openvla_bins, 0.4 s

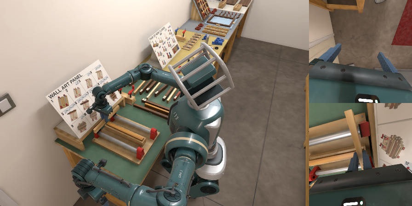R -303 100 1258, -1 73 68, -88 -33 34, 13. L -233 373 815, -1 73 68, 78 43 -45, 110. Base. Camera 1059, 1 -73 -68

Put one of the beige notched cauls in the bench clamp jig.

128 143 144 130 130 128 0 128 128 128 128 128 128 255 128 128 128
